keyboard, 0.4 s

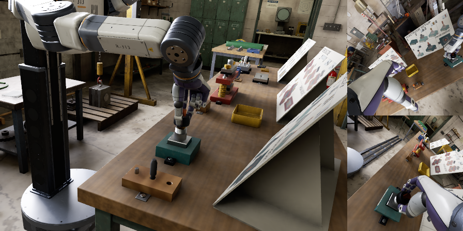R 45 244 620, 0 100 0, 35 0 94, 32, tips 15 23 124, 24 72 125, 6 70 125, -10 42 56, -22 42 51. L 9 -77 927, 0 100 0, -94 0 35, 96, tips 15 12 123, 21 -106 124, 4 -106 125, -13 -107 122, -28 -104 102. Camera 1192, 4 36 93, 100 -10 0

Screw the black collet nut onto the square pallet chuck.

R> f9 x15
